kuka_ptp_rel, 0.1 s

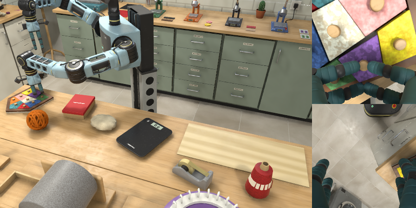R joints 129 46 -110 95 -63 97 136, 469 -221 216, 0 0 -100, 0 100 0, 112, tips 19 -66 131, 19 66 131, -19 66 131, -19 -66 131. L joints 81 8 -80 63 -100 95 -35, 536 17 15, -5 0 -100, 1 -100 0, 9, tips 19 12 107, 19 -13 108, -19 -6 107, -19 7 107. Torso joints 636. Base. Camera 518 1438 851, -37 -73 -58, -89 45 0

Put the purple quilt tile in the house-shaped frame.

R: PTP_REL {A1 0.04, A2 0.07, A3 0.01, A4 0.10, A5 0.00, A6 0.00, A7 0.04}
L: PTP_REL {A1 0.56, A2 -0.05, A3 0.27, A4 0.00, A5 0.30, A6 0.56, A7 0.05}
L: GRIP(3.3)
